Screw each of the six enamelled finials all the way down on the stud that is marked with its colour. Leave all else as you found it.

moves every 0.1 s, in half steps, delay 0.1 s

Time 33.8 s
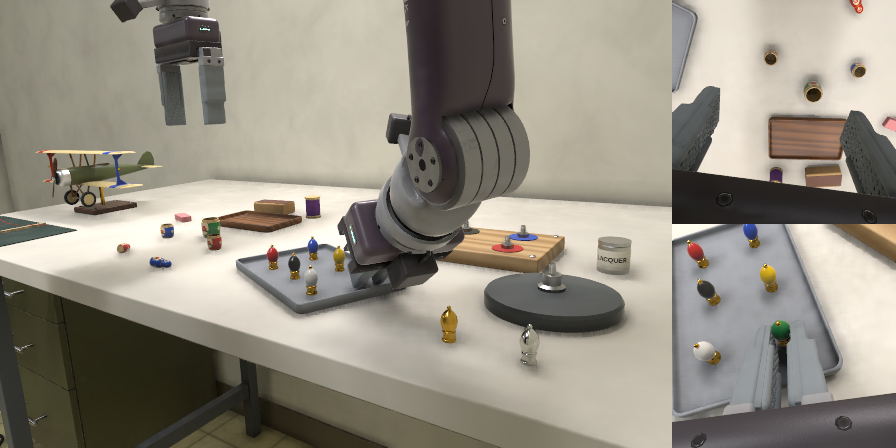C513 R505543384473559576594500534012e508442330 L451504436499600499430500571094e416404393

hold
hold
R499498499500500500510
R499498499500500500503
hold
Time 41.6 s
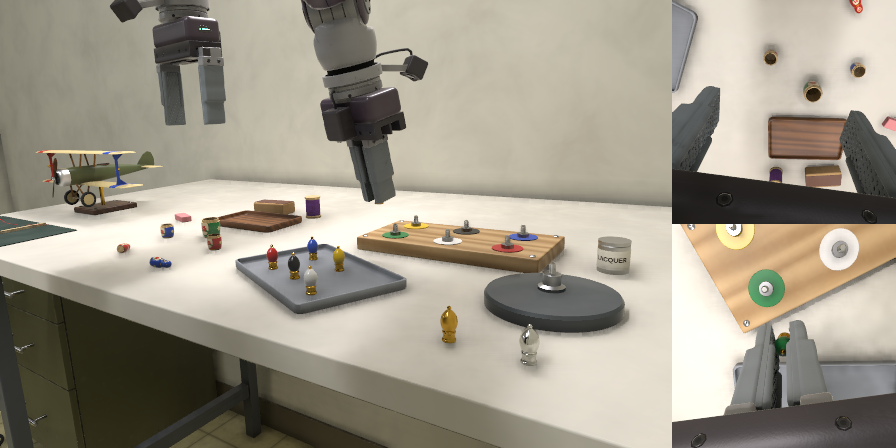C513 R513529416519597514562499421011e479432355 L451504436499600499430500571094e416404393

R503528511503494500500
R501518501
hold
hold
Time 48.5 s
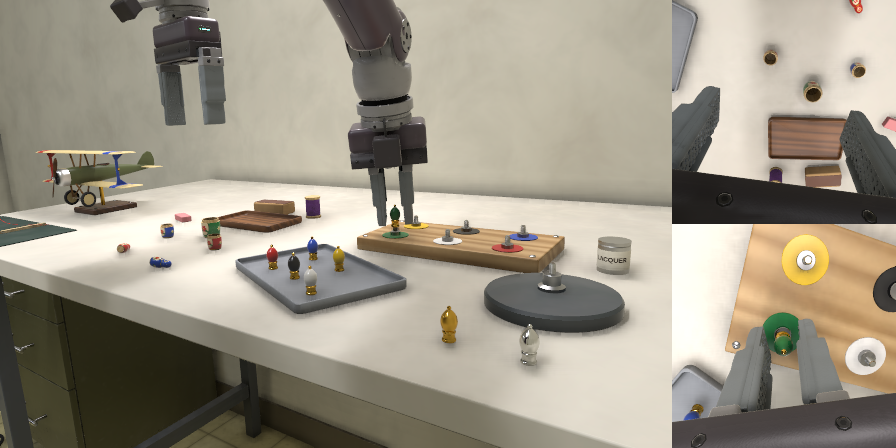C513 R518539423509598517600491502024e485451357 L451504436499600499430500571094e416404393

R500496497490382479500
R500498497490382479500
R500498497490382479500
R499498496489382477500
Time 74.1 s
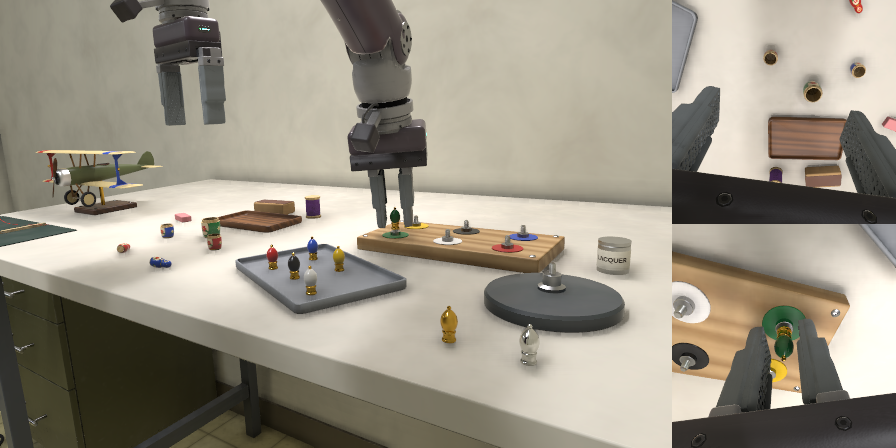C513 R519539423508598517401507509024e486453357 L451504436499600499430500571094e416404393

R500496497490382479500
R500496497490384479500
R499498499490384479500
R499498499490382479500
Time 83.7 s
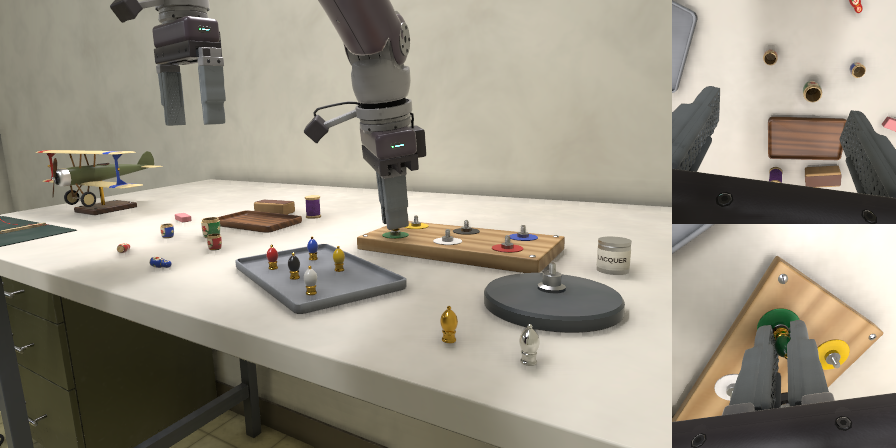C513 R518539423509598516495485599013e485453357 L451504436499600499430500571094e415405392

R500498497514618523500
R499498499513618521500
R499498499513618521500
R499498499513618518500
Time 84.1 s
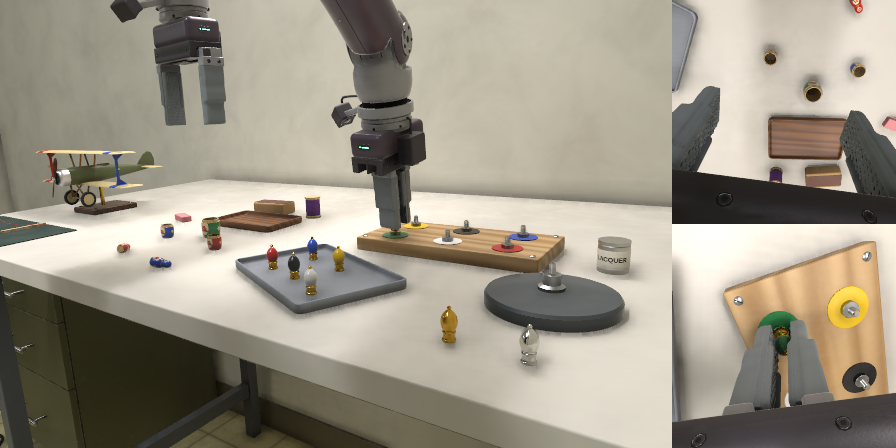C513 R519539423508598516582485555013e486453357 L451504436499600499430500571094e416405392

R500498497511618520500
R500498497511608520500
R500500497507564513500
R500498497500510503512
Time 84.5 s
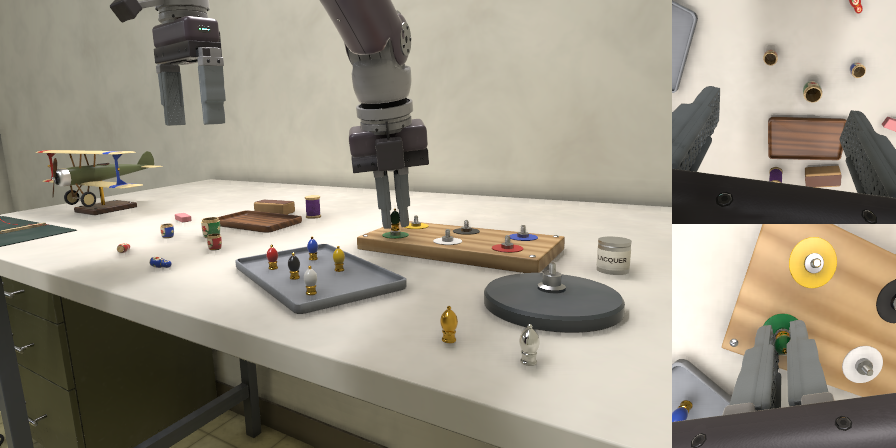C513 R519539423509598518597495478012e485453357 L451504436499600499430500571094e415405393

R499498496494450492500
R499498499491404483500
R499498499490384479500
R499498499490382479500
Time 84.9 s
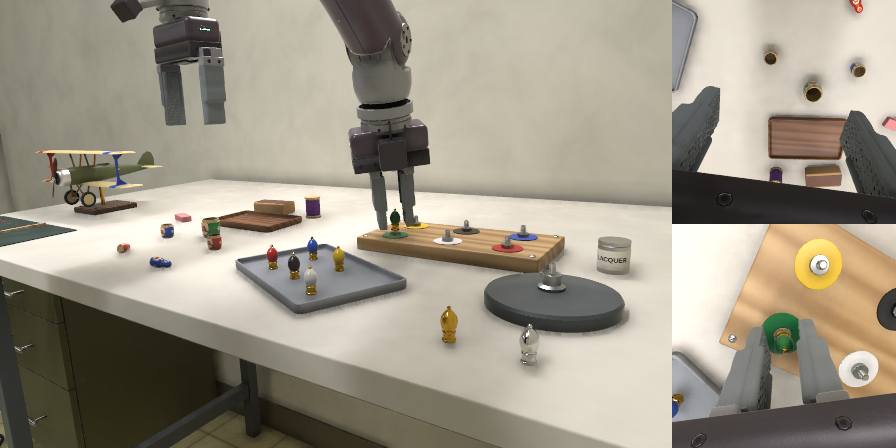C513 R518539423508598517599490512024e485453357 L451504436499600499430500571094e416405393

R500496497490382479500
R500498497490382479500
R500498497490382479500
R499498496490382479500
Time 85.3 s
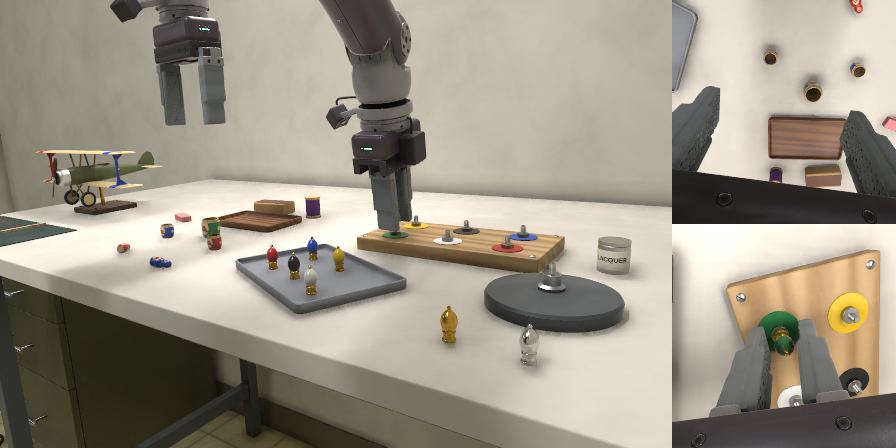C513 R519540423508598517541481589024e485453357 L451504436499600499430500571094e416405392

R499496496490382479500
R500498497490382479500
R500498497490382479500
R500498497489382477500
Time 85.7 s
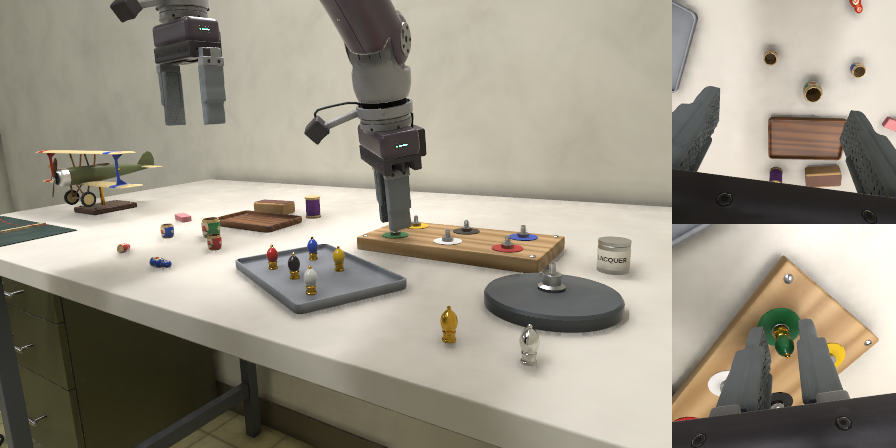C513 R518539423508598517464487592024e485453357 L451504436499600499430500571094e416405392

R499498499489382477500
R497498497490382479500
R499498496490384479500
R500498497490384479500
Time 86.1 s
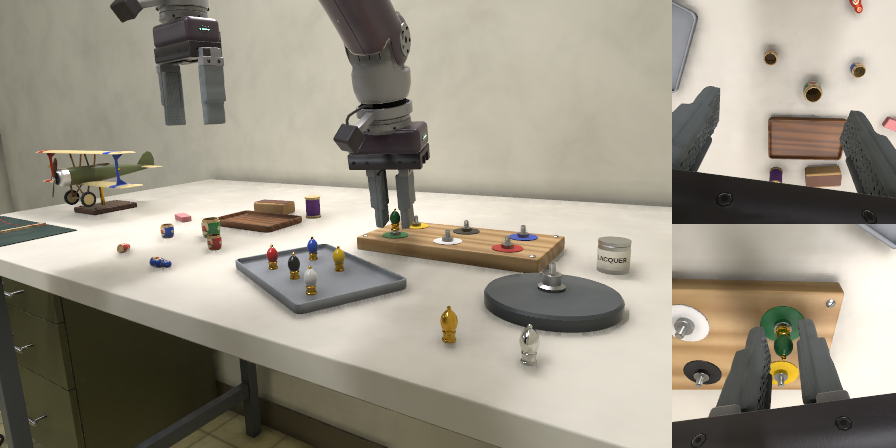C513 R518539423508598517402505520024e485453357 L451504436499600499430500571094e416405392

R500498497489382477500
R500498497489382477500
R497498497490382479500
R497498497490382479500
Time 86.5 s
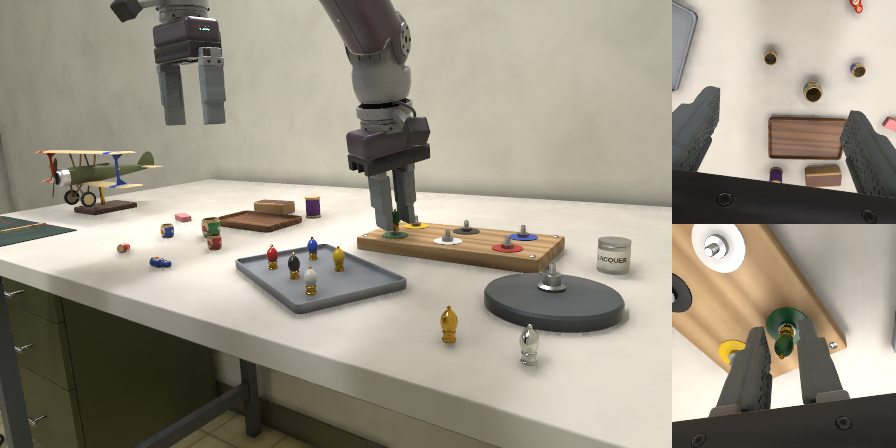C513 R519539423509598517417516446024e485453357 L451504436499600499430500571094e416405392

R500498497491382477500
R500498497490382479500
R500498497490382479500
R500498497490382479500
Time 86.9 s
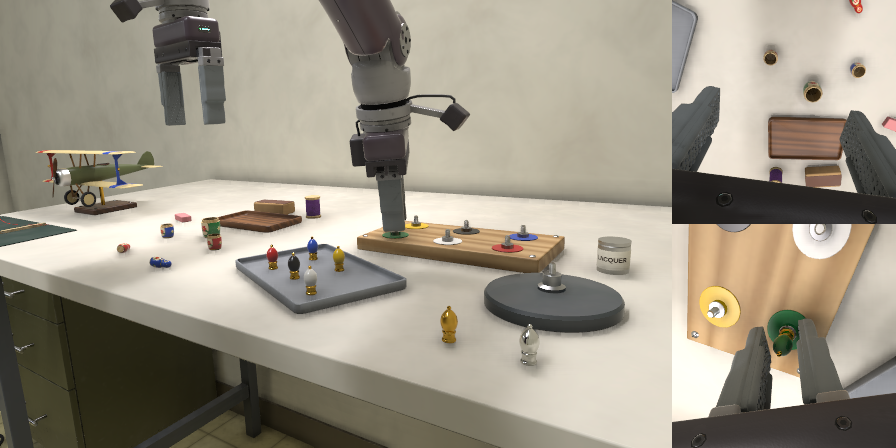C513 R518539423508598517504517401024e485453357 L451504436499600499430500571094e416405392

R500498497491382477500
R500498497490390479500
R500498497494432486500
R499498499499476496500
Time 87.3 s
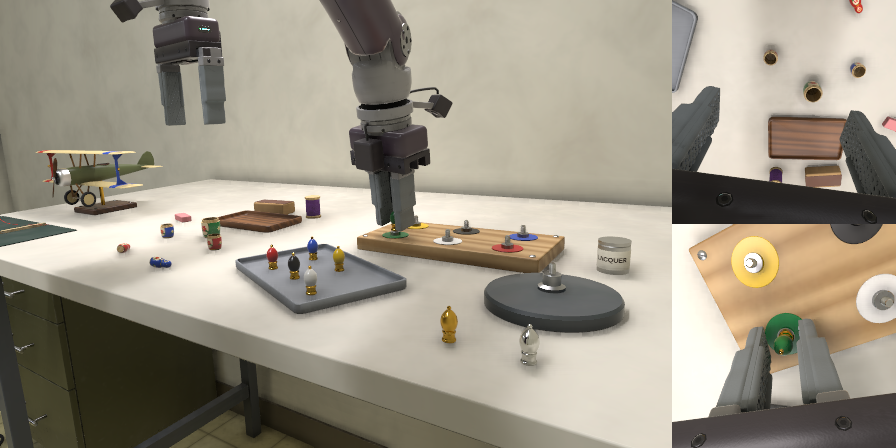C513 R519539423509598517576504435024e485453357 L451504436499600499430500571094e416405392

hold
hold
R500498497501506501476
R500498497503518503500
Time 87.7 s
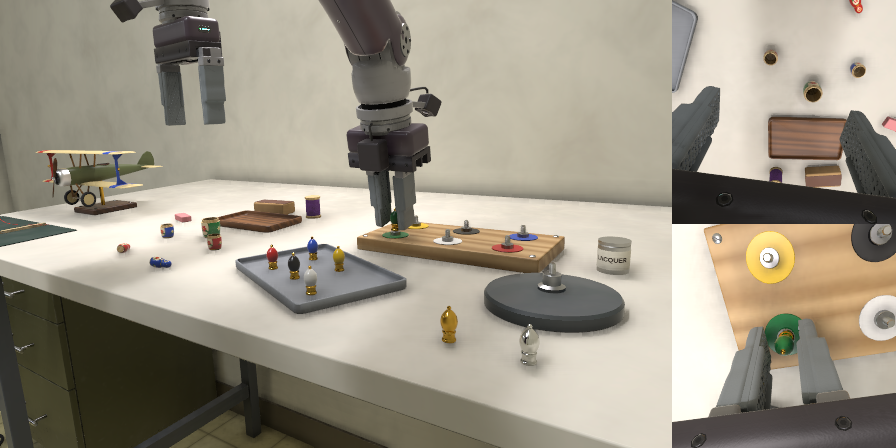C513 R518539423508598517579504438024e485453357 L451504436499600499430500571094e416405392

R500496497504556510500
R500498497509596517500
R500498497511614520500
R500498497511618523500
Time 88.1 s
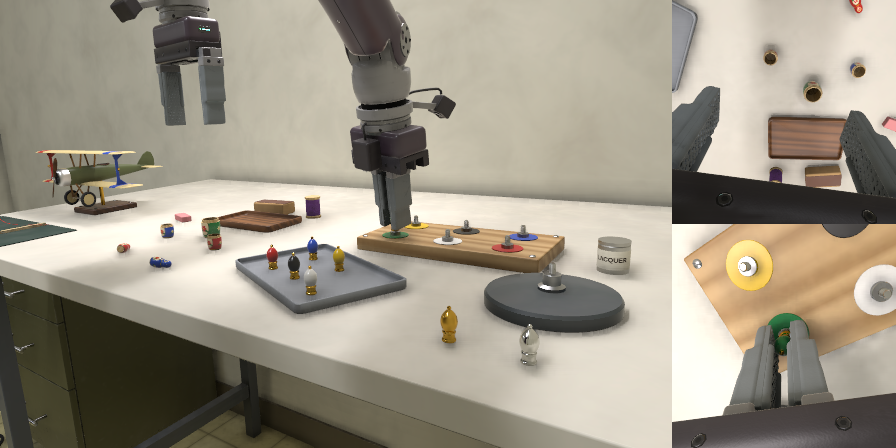C513 R519539423509598517548510413012e485453357 L451504436499600499430500571094e415405392

R499498496513618524500
R499498496514618523500
R499498499513618521500
R499498499513618521500
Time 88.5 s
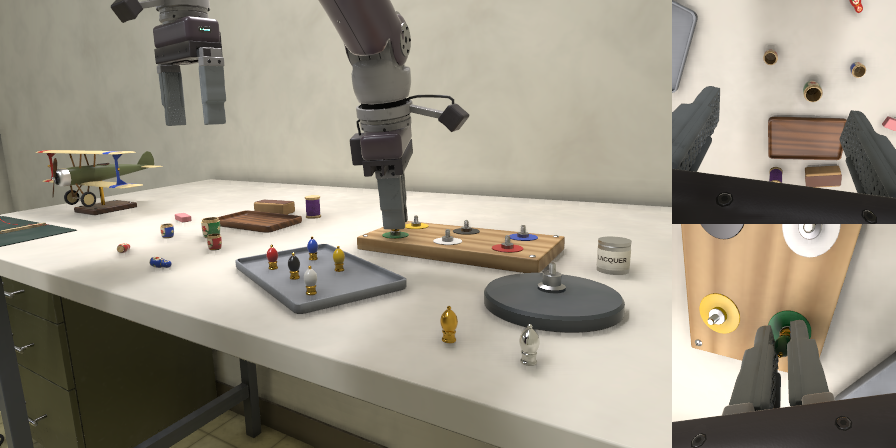C513 R519539423509598516462518409013e485453357 L451504436499600499430500571094e416405392

R499498499513618521500
R499498499513618521500
R499498499511618520500
R499498499511618520500
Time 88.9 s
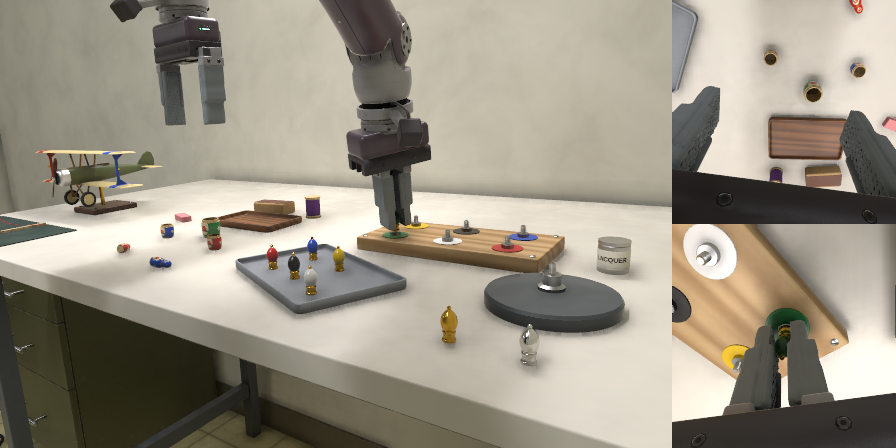C513 R519539423509598516402511485012e485453357 L451504436499600499430500571094e416405392

R500498497511618523500
R500498497511618523500
R500498497511618523500
R500498497513618521500
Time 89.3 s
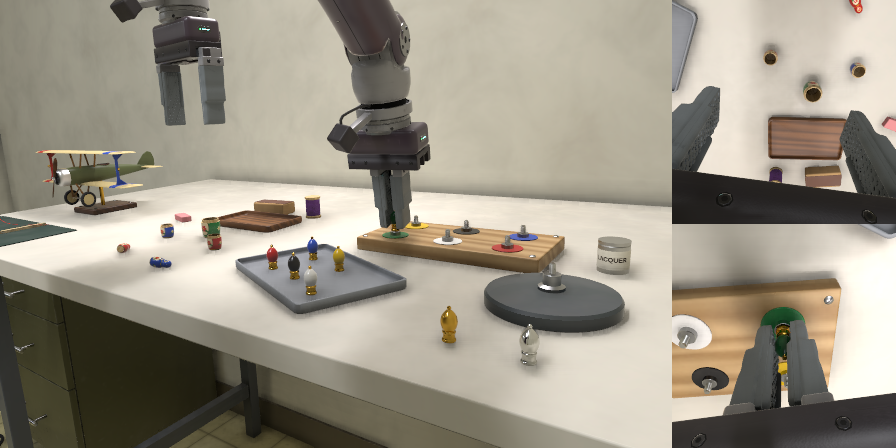C513 R518539423509598516426496567012e485454357 L451504436499600499430500571094e415405393

R500498497513618521500
R500498497511618523500
R500498497511618523500
R500498497514618523500
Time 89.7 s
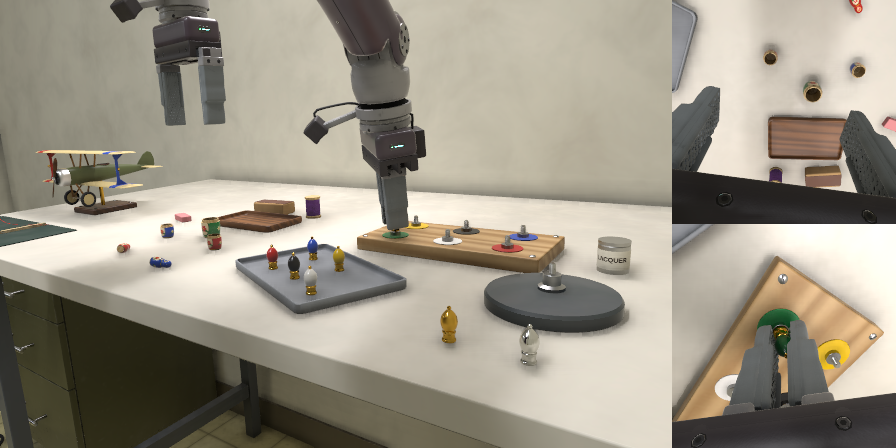C513 R518539423509598516495485599013e485454357 L451504436499600499430500571094e415405393

R500498497516618521500e503490500 Le501504501
R500498497514618520500
R499498499511618520500
R499500499511618520500
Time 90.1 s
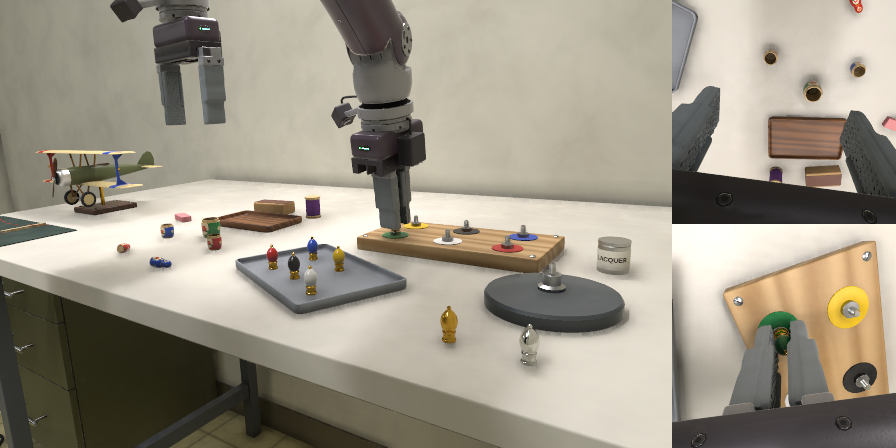C513 R519539423508598516582484555012e486453357 L451504436499600499430500571094e415405392

R499500499513618521500
R500500497511608520500
R500500497506564511500
R500498497501510501512
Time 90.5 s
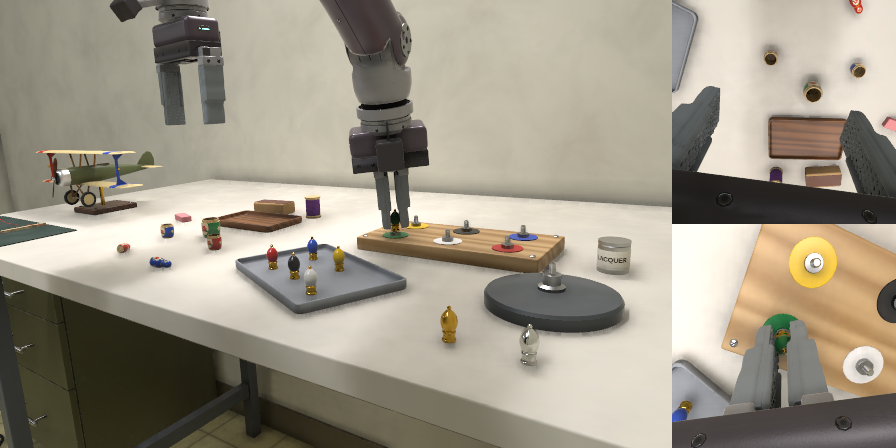C513 R519539423508598517599494484012e486453357 L451504436499600499430500571094e415405392

R500498497497448492500
R500498497491404483500
R499498499490386479500
R497498497490382479500
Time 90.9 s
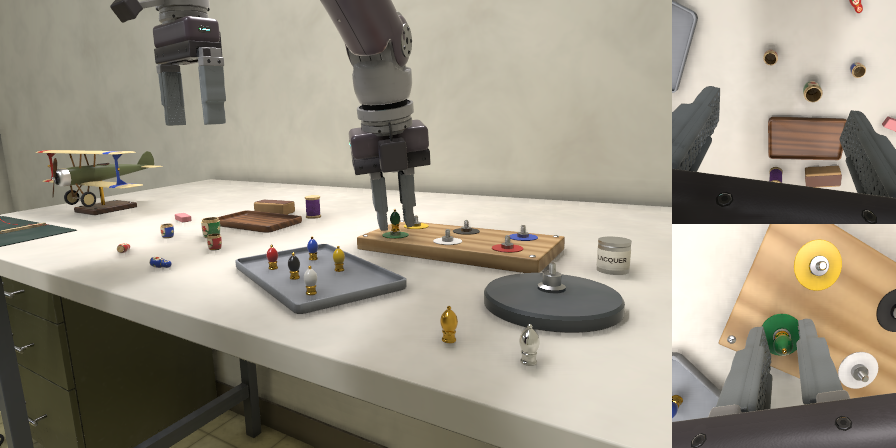C513 R519540423508598517599489512024e486453357 L451504436499600499430500571094e415405392

R499498496490382479500
R500498497489382477500
R500498497489382477500
R499498499490382479500
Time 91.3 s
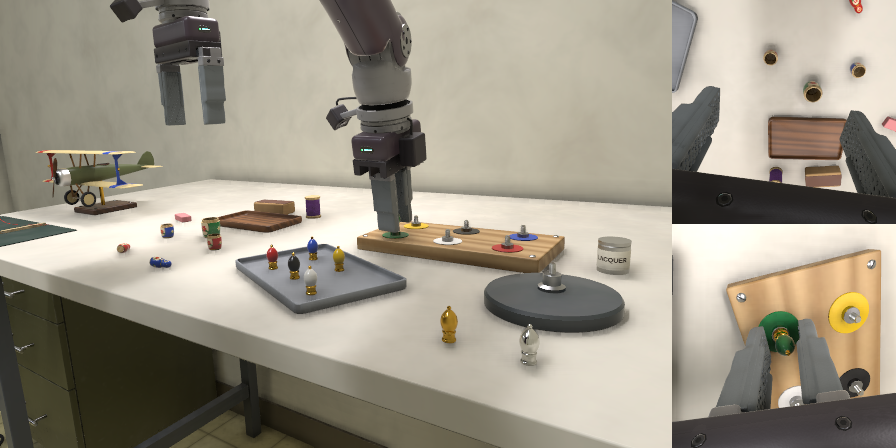C513 R519540423509598517551481584024e485453357 L451504436499600499430500571094e415405392

R500496497490382479500
R500496497490382479500
R499498496490382479500
R499498496489382477500
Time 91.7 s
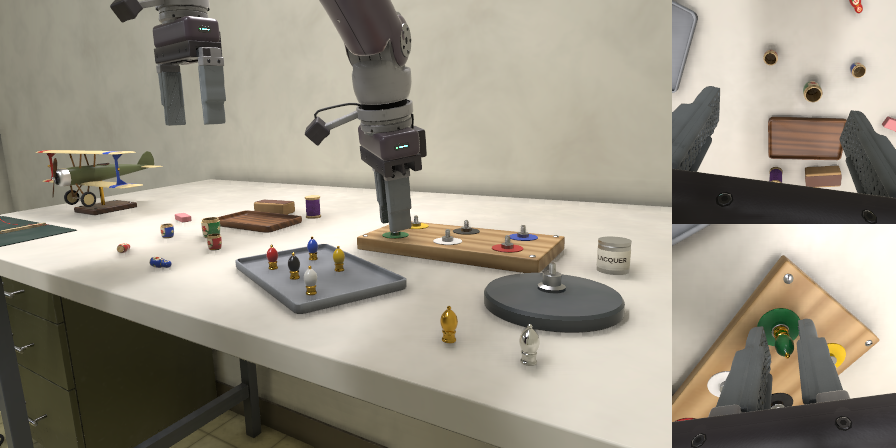C513 R519539423508598517464487593024e486453357 L451504436499600499430500571094e415405392

R500498497489382477500
R499498499489382477500
R500498497490384479500
R500496497490382479500
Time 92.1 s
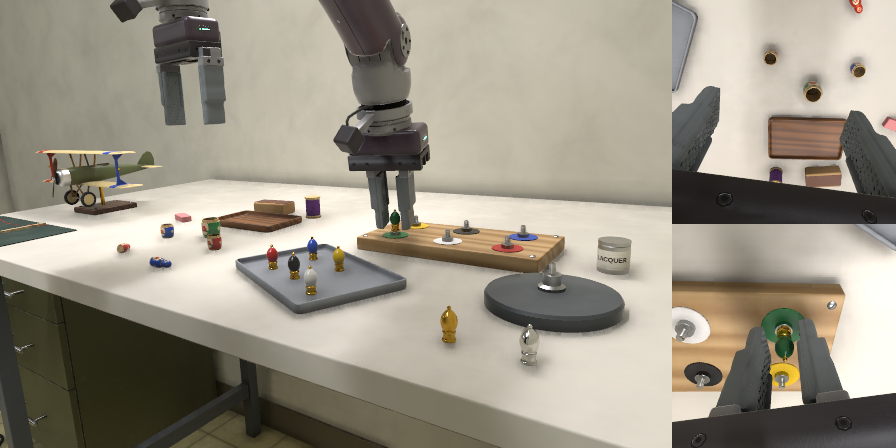C513 R518540423509598517402505520024e485453357 L451504436499600499430500571094e415405392

R500498497490382479500
R499498499490382479500
R499498499489384477500
R500498497490382476500
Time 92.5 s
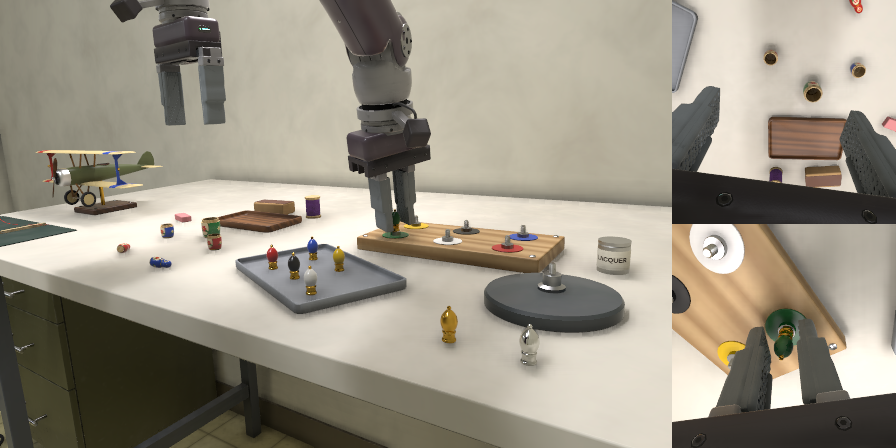C513 R518540423508598517424517437024e485453357 L451504436499600499430500571094e415405392

R500498497491382477500
R500496497490382479500
R499498496490382479500
R499498496490382479500
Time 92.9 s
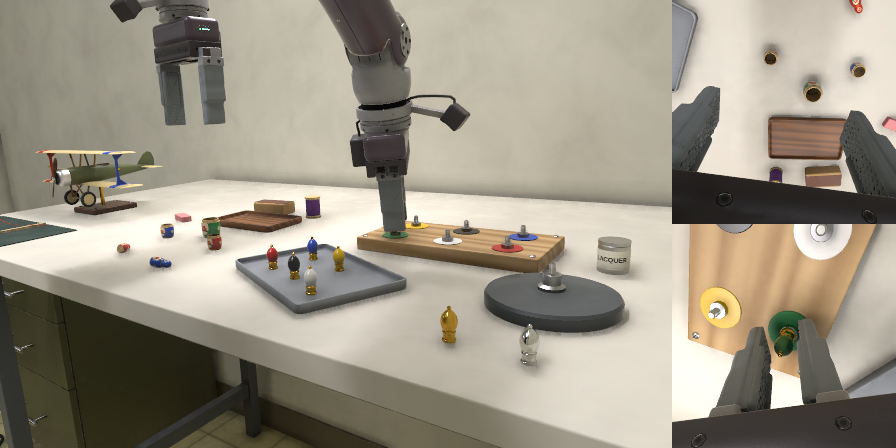C513 R519539423509598517493518402024e485453357 L451504436499600499430500571094e415405392

R500498497490382479500
R499498499490392479500
R499498499494432486500
R499498499499474496500
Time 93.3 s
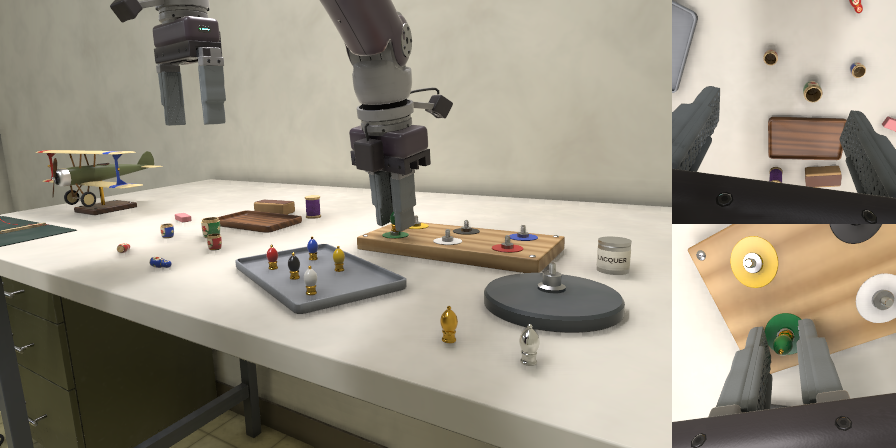C513 R518540423508598517571506430024e485453357 L451504436499600499430500571094e415405392

hold
hold
R500498497501506501476
R500498497503518503500
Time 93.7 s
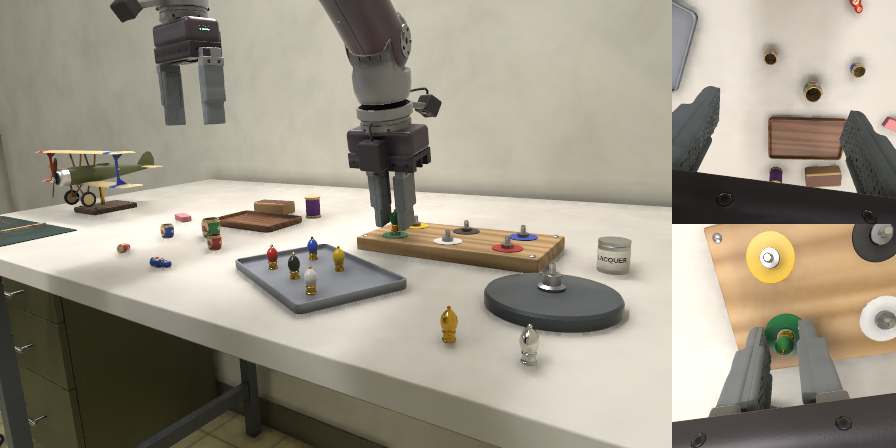C513 R518540423508598517579504439024e485453357 L451504436499600499430500571094e415405392

R500498497506554508500
R500498497507590516500
R500498497509608520500
R499498496510612521500
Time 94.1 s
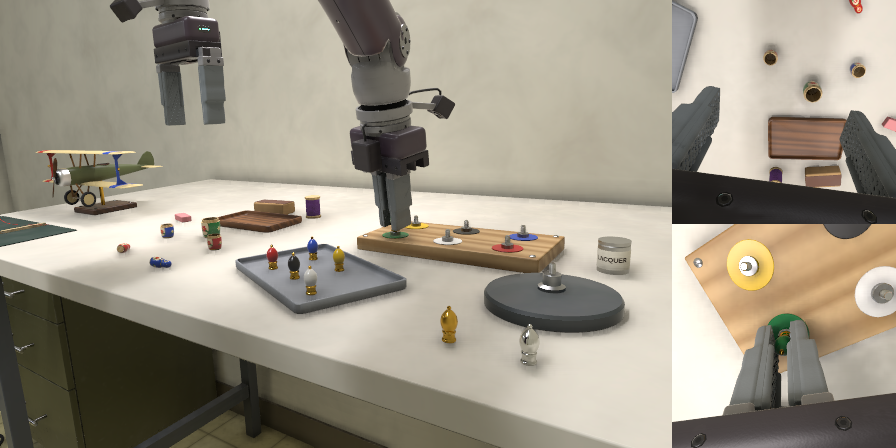C513 R519540423509598517541511410012e485453357 L451504436499600499430500571094e415405392

R500498497513612521500
R500498497513612521500
R499498496513614521500
R500498497513614521500
